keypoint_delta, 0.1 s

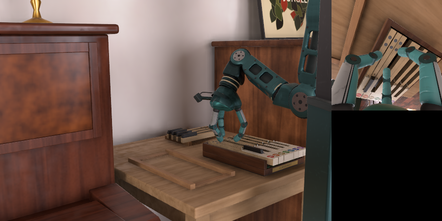R 184 293 1172, 1 100 9, 81 -6 59, 43, tips 0 -20 152, 30 17 153, -30 18 153. Base. Camera 371, 0 17 98, 100 2 0

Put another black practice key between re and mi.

R489487531510501504512499484t500500500i500500500m501500500 B500500500
